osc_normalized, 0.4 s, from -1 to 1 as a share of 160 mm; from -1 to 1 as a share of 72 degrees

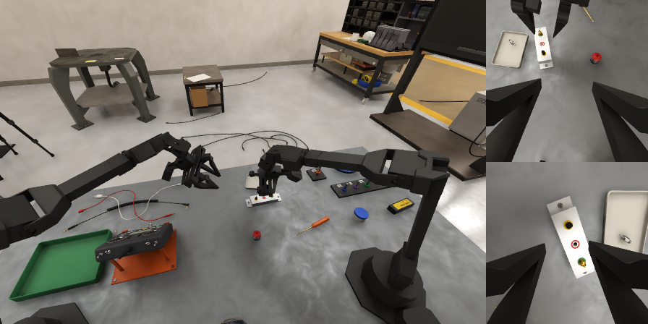R 404 -170 97, 17 9 -98, 96 -23 14, 42. L 377 -3 204, -10 -61 -79, -98 18 -2, 50. Camera -77 -14 676, 74 -13 -66, -17 -99 0

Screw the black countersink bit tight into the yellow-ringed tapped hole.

[-0.150, -0.107, 0.212, 0.094, -0.193, 0.155, -0.51, 0.000, 0.000, 0.000, 0.000, 0.000, 0.000, -0.52]
